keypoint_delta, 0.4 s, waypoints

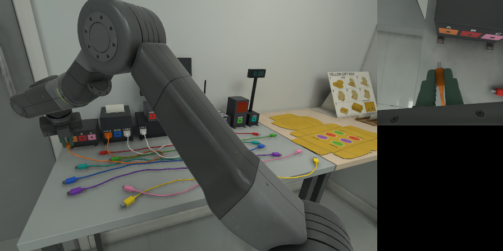R -421 337 607, -21 92 34, 84 -1 54, 11. Base. Camera 1195, 1 39 92, 100 -3 0

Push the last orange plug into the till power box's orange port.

R487511510523499520508500501 B501500500
